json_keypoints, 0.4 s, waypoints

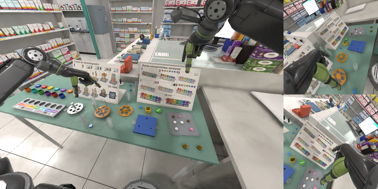R 543 -97 378, -1 0 -100, 100 0 -1, 72, tips 15 -12 123, 15 105 124, 6 43 75, -10 40 66, -21 39 60. L 440 369 241, -10 -19 -98, -77 64 -4, 72, tips 15 12 123, 15 -105 124, 6 -43 74, -10 -40 66, -21 -39 59. Base. Camera 106 18 553, 74 14 -65, 19 -98 0
{"right": {"points": [544.5, -97.0, 497.9, 497.5, -97.2, 378.3, 589.1, -97.2, 377.4], "thumb": [15.1, -12.3, 123.0], "index": [15.0, 105.5, 123.6], "middle": [6.2, 43.3, 74.7], "ring": [-9.9, 40.0, 66.1], "little": [-21.2, 39.3, 60.1]}, "left": {"points": [452.1, 391.5, 358.0, 404.9, 398.1, 238.7, 475.6, 339.9, 242.8], "thumb": [15.1, 12.3, 123.0], "index": [15.1, -105.4, 123.7], "middle": [5.8, -43.3, 74.4], "ring": [-9.8, -40.2, 66.2], "little": [-21.3, -39.2, 59.4]}, "base": [0.0, 0.0, 0.000]}

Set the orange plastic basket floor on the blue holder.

{"right": {"points": [544.3, -96.7, 498.8, 497.4, -96.9, 379.2, 588.9, -96.8, 378.4], "thumb": [14.9, -12.0, 123.1], "index": [15.4, 105.6, 124.2], "middle": [6.2, 43.3, 74.6], "ring": [-10.5, 39.7, 66.6], "little": [-20.9, 39.4, 60.1]}, "left": {"points": [481.3, 313.3, 373.2, 458.6, 351.1, 252.6, 496.6, 267.5, 254.1], "thumb": [15.0, 12.0, 123.1], "index": [14.9, -105.7, 124.2], "middle": [5.8, -43.3, 74.3], "ring": [-9.7, -40.0, 66.4], "little": [-21.1, -39.2, 59.3]}}
